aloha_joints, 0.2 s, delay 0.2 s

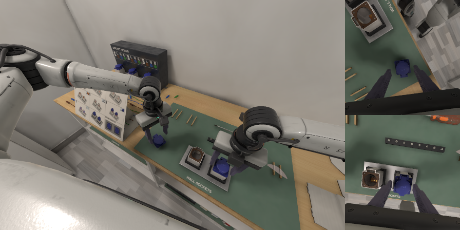R joints 84 36 -94 122 -98 86 98, 350 -109 92, 0 0 -100, -21 -98 0, 66. L joints 96 44 -108 115 -92 76 -54, 402 178 86, 0 0 -100, -83 56 0, 72. Torso joints 379. Base. Camera 146 24 547, 64 21 -74, 31 -95 0
[1.671, 0.773, -1.888, 2.000, -1.605, 1.319, -0.942, 0.56, 1.466, 0.624, -1.644, 2.121, -1.710, 1.502, 1.712, 0.51, 0.379, 0.000, 0.000, 0.000]

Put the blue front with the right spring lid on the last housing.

[1.671, 0.773, -1.888, 2.000, -1.605, 1.319, -0.942, 0.56, 1.533, 0.629, -1.575, 2.136, -1.607, 1.565, 1.715, 0.51, 0.379, 0.000, 0.000, 0.000]
